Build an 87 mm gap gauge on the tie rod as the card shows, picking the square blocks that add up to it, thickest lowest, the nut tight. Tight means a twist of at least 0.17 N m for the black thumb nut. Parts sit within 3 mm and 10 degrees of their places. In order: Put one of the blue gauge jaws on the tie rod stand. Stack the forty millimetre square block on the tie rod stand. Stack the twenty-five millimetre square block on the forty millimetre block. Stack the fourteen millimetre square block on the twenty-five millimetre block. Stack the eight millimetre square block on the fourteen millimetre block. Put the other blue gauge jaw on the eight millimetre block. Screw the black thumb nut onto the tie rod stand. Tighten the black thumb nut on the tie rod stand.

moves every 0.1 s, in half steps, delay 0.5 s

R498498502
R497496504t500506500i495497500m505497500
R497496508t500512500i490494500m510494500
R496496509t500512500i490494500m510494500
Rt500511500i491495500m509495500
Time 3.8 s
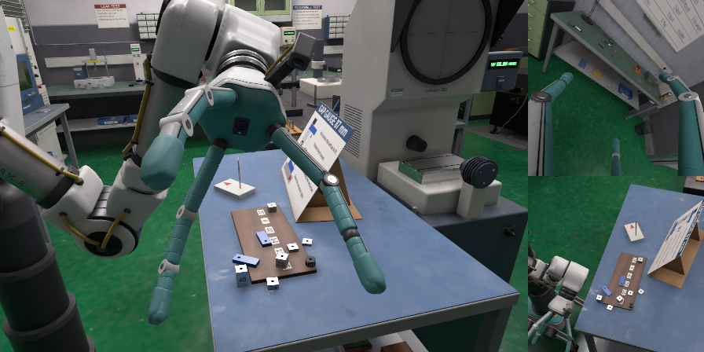C523 R493536294500542409403477489175t500404700i583548700m417548700e431572376

R495498505t500511500i490495500m510495500
Rt500511500i491495500m509495500
Rt500511500i491495500m509495500
Rt500511500i491494500m509494500
Rt500511500i491494500m509494500
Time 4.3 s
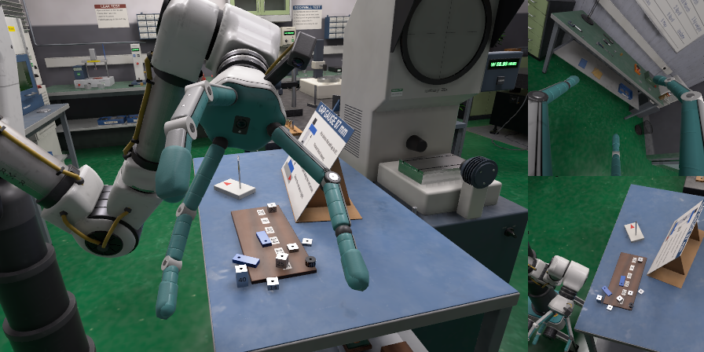C523 R493536295500542409403477489150t500419700i571541700m429541700e431572376

Rt500511500i490494500m510494500
R497496504t500511500i490495500m510495500
R495494503t500511500i490495500m510495500
Rt500512500i490494500m510494500
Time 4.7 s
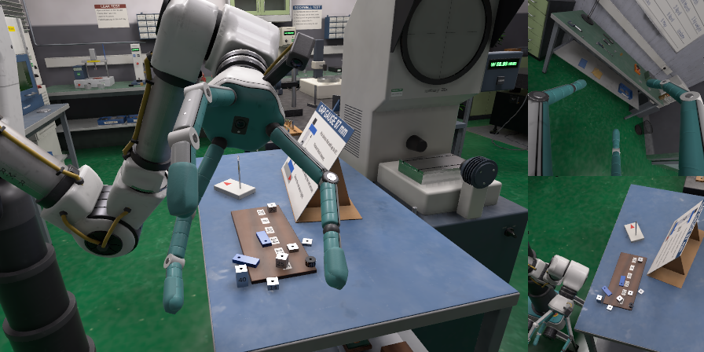C523 R493536295500542409403477489121t500434700i559534700m441534700e431572377

Rt500512500i490494500m510494500
Rt500512500i490494500m510494500
Rt500512500i489494500m511494500
Rt500506500i489494500m511494500
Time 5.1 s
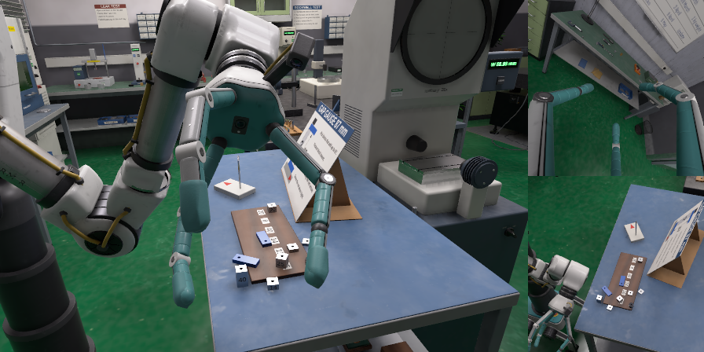C523 R493536295500542409403477489092t500449700i546527700m454527700e431572377

Rt500506500i495497500m505497500
Ri495497500m505497500 B500502500
Rt500507498i494496498m506496498 B500511500
Rt500501500i498499500m502499500 B500525500
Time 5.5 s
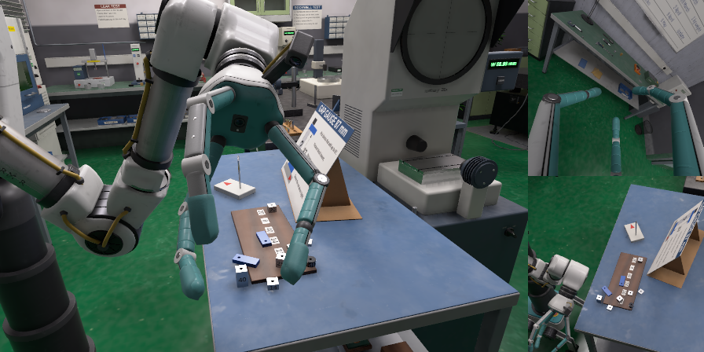C523 R492536295500542409403477489057t500467700i531518700m469518700e431572377

B500539500
B500550500
B500558500
B500561501
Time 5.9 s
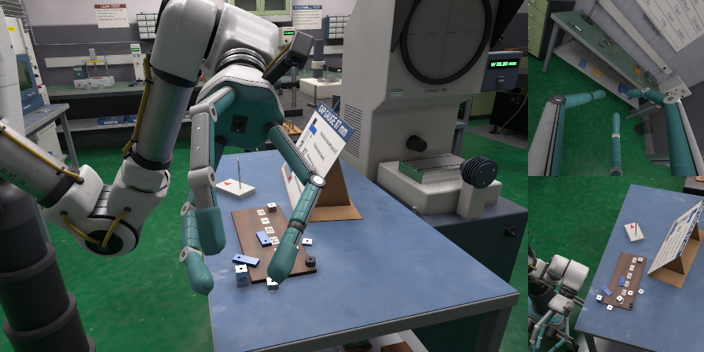C523 R492536296500543410403477489043t500472699i524514699m476514699e431572378

B500559501
B500554500
B500545500
B500534500
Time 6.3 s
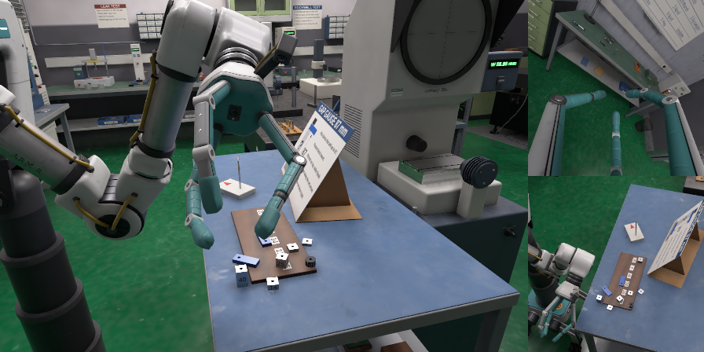C523 R489535317500543409403477489044t500471700i524514700m476514700e427572400

B500520500
hold
hold
hold
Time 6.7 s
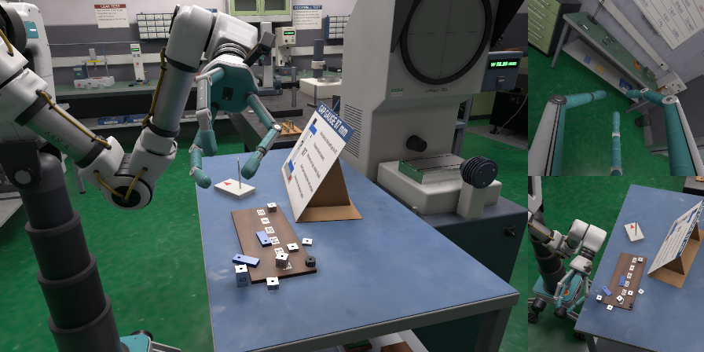C523 R485535342500542409403477489044t500471700i524514700m476514700e423572422

hold
hold
hold
hold
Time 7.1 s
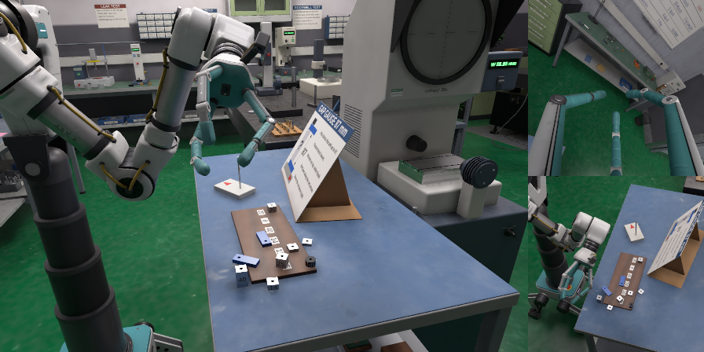C523 R484535346500542409403477489044t500471700i524514700m476514700e423572426

hold
hold
hold
hold
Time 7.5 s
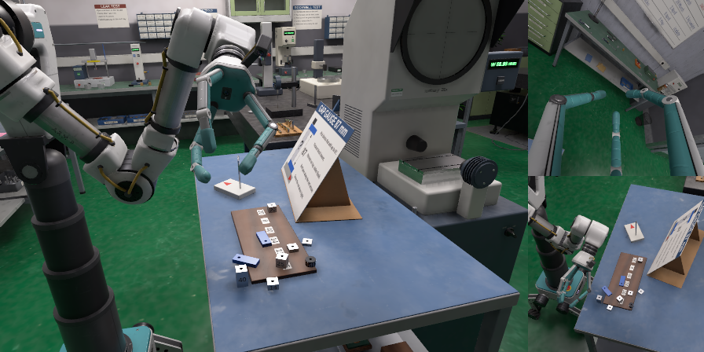C523 R484536345500543410403477489044t500471700i524514700m476514700e423572426

R498496502
R498492500496500499500
R496488497494502501500
R497482493490502500500e502506478
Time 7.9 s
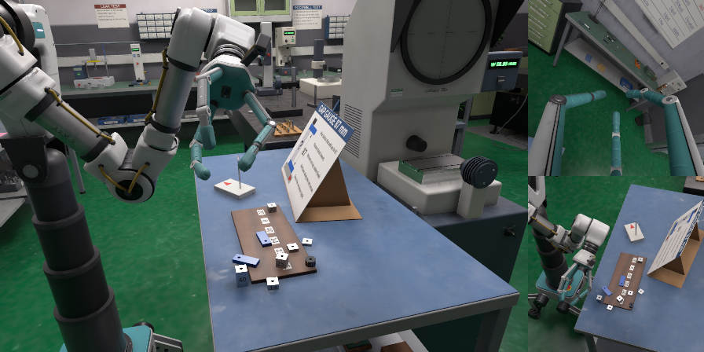C523 R484536346500542409403477489044t500471700i524514700m476514700e423572427

R498478491486504501500e504508468
R498472489482504501500e503510460
R498466487480504500500e502510456
R498460487475506502500e503510450
R499456486471506503500e501510441
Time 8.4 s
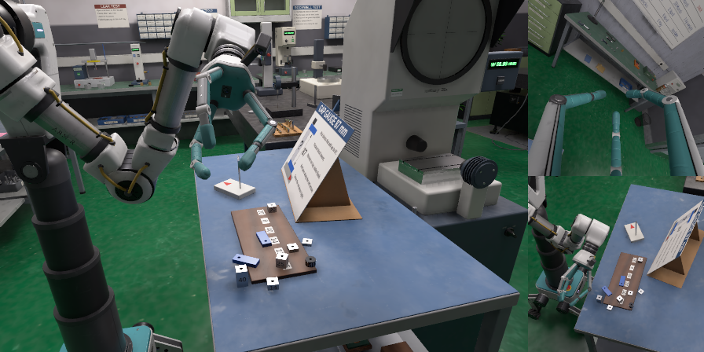C523 R484534345500541409403477490044t500471700i524514700m476514700e423573425

R500452488467506502500e500512435
R500448488463506501500e497512428
R499444492459508503500e496510422
R501440496455508504500e495508414
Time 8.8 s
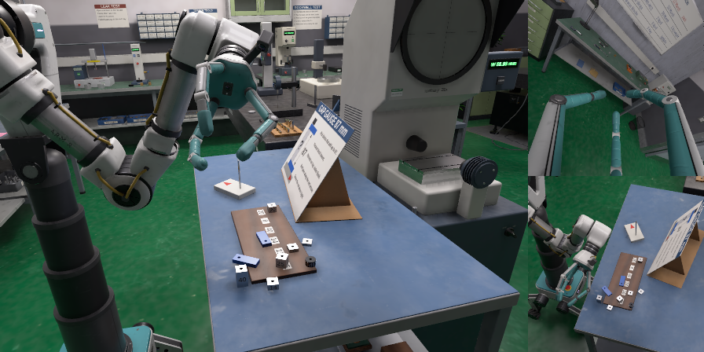C523 R484528342497529404403475495044t500471700i524514700m476514700e423574419

R502438500451508503500e493506407
R501438506447506502500e490504401
R502436513442506504500e487500396
R502438521440506503500e485494392
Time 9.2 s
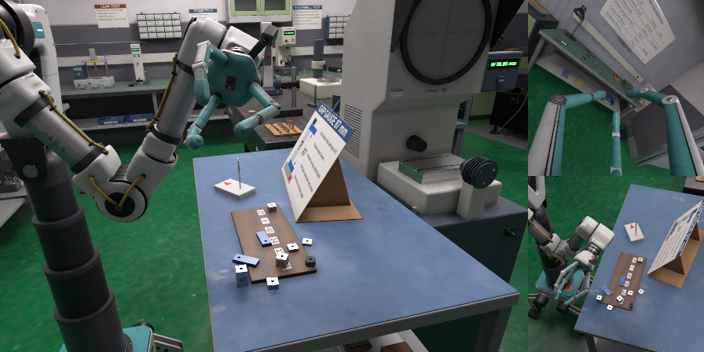C523 R484520340494512401404474503044t500471700i524514700m476514700e423576407

R505442527436506505500e482488387
R506448536432504506500e479482382
R508456544428502507500e476476378
R509466552426500507500e472468375
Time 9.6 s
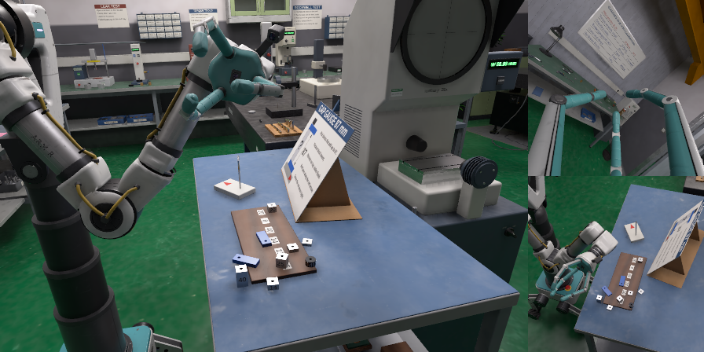C523 R485507340489479403405475516044t500471700i525514700m476514700e421577392

R508478558423500508500e470458375
R509492563419498510500e468450376
R508508567417496511500e464442375
R507526572414496517500e461434377
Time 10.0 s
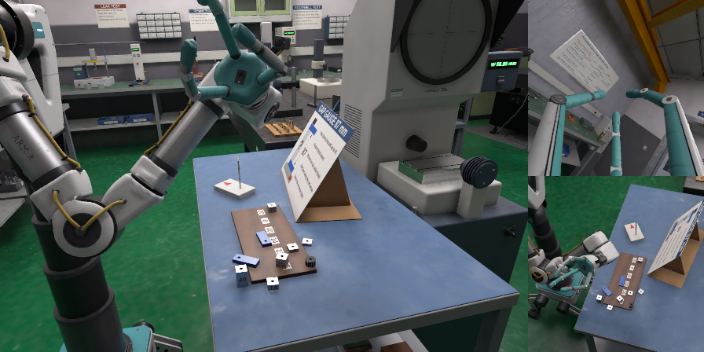C523 R486497345488448415406479526044t500471700i525514700m476514700e418575372

R505546584410504524500e459424381
R499568604403518531500e456416384
R486584630391532527500e459406391
R464582650380536509500e470392399
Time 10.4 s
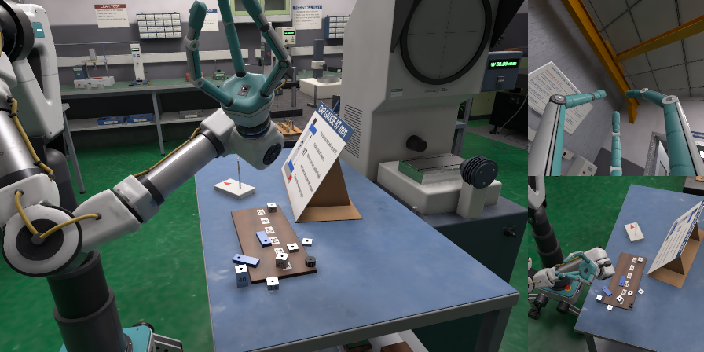C523 R488491357492416446406488533044t500471700i525514700m476514700e413567352

R441570656373526483500e482380409
R425560643372510464500e492376421
R420568617376498455500e496376432
R419588585378492453500e492378442
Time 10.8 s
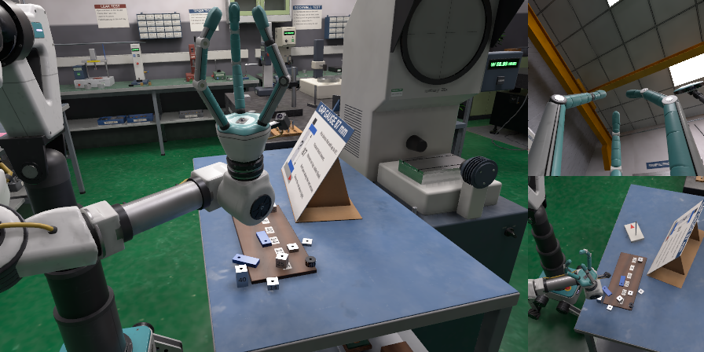C523 R490499375505400497409494541044t500471700i525514700m476514700e405554332

R426614547380492454500e487376449
R435636509380494454500e480378456
R447652468382494454500e471378460
R454654439388492457500e469388468
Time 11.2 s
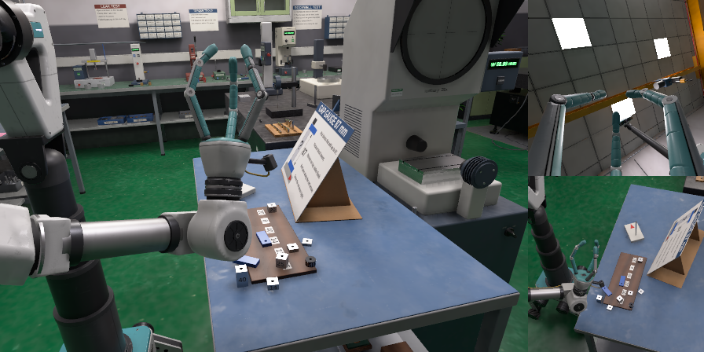C523 R481512404502422562417533545044t500472700i525514700m476514700e403535318

R456646427396488467500
R452626440410482480500
R446608474424478492500
R443590512434476504500
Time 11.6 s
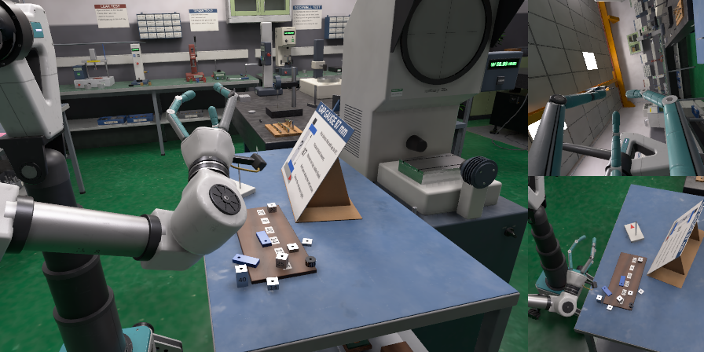C523 R467540413485489598433574498044t500472700i525514700m476514700e400514310

R446578541441476510500e540534515
R456568553443480510500e553540522
R470562553442486506500
R487558546442492497500
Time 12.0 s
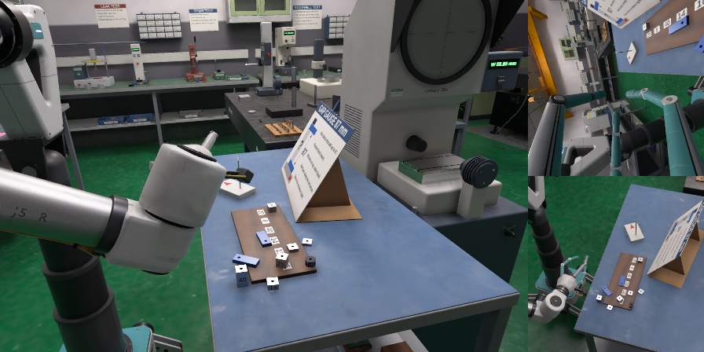C523 R459567402479543588446569453044t500472700i525514700m476514700e396503307

R505552540443498490500
R523544533446504482500
R537534529451508477500e561514533
R550526527454512471500e561506533
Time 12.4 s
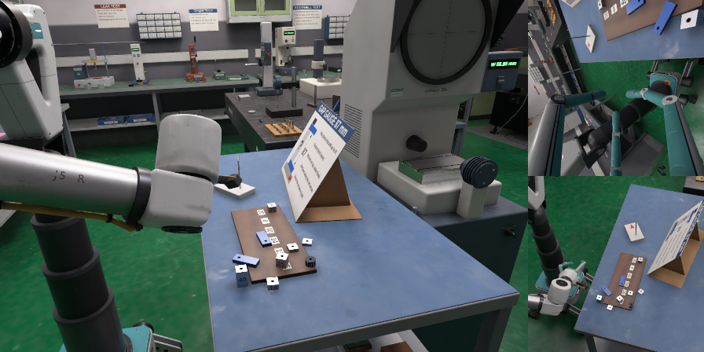C523 R451580407467565569449549430044t500472700i525514700m476514700e404509311

R558516525459516468500e557500533
R567506524464518465500e553500532
R571496525470520464500e549498531
R575488526477520461500e545494531
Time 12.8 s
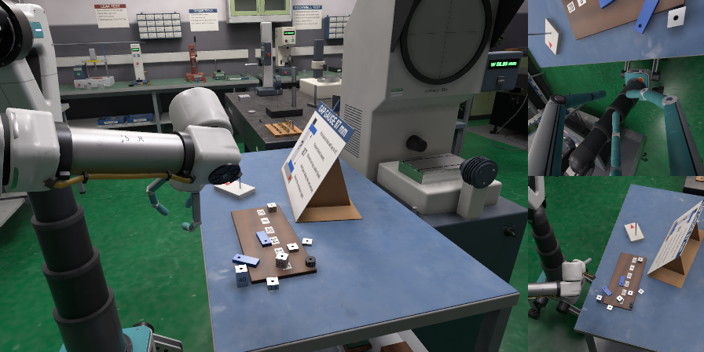C523 R453591412473587542451525416044t500472700i525514700m476514700e415515316

R575480526481520462500e542492528
R573474525484520463500e538492527
R568470527488518463500e534488525
R562468526492516466500e529488521
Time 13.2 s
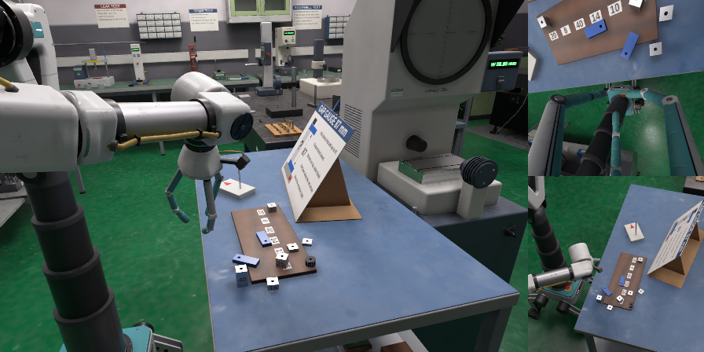C523 R464595414491596525448517416044t500472700i525514700m476514700e425515323

R557466525496514469500e525488521
R549466523497512471500e519490516
R543468522498512475500e516490511
R533472518500510480500e513488508
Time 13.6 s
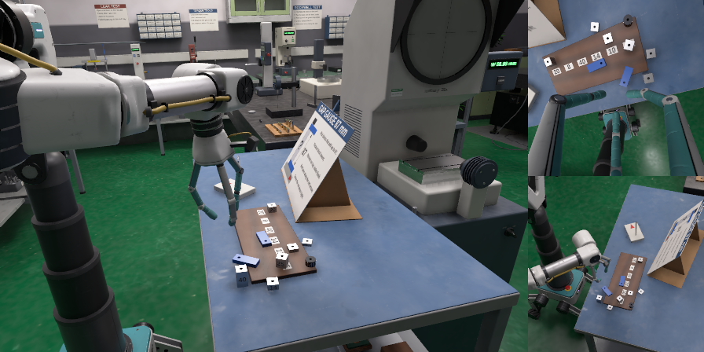C523 R479592418514598514442519421044t500472700i525514700m476514700e433514328

R525476517501508484500
R518482511500504488500
hold
R503494505
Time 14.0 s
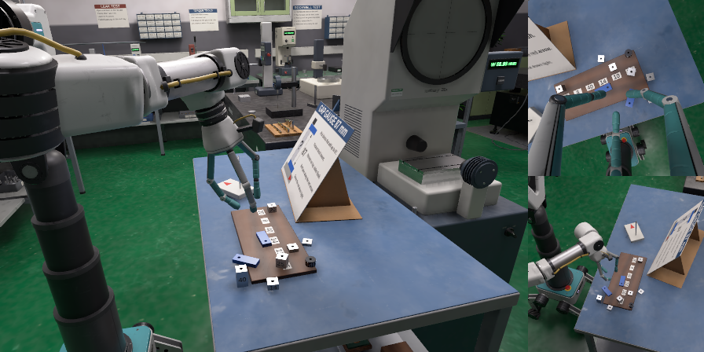C523 R491586421534594509440529426044t500472700i525514700m476514700e437512332

hold
hold
hold
R499504506499502504500
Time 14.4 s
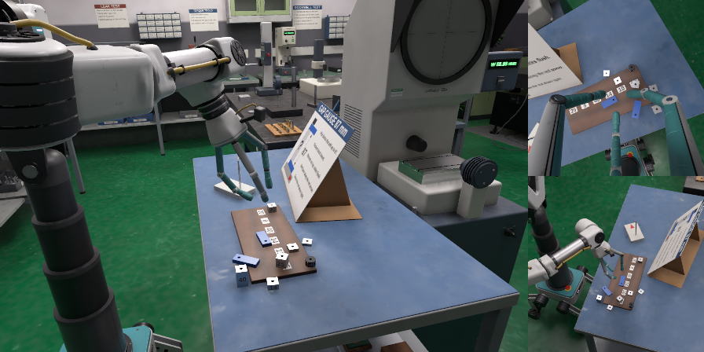C523 R495583423541591508440533428044t500472700i525514700m476514700e439511333

R500514510498502510500
R503532517496502520500
R506546523495500530500
R507556528494500535500
R508560532493500539500
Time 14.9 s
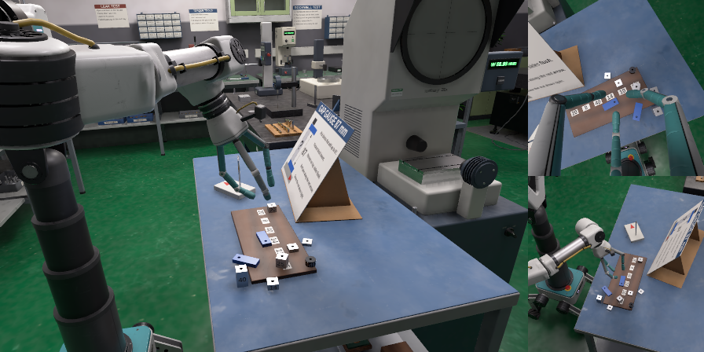C523 R496583424540591508439533428044t500472700i525514700m476514700e439511334

R506562532493500539500
R507558530493500537500
R504546523495500530500
R503532519496500520500
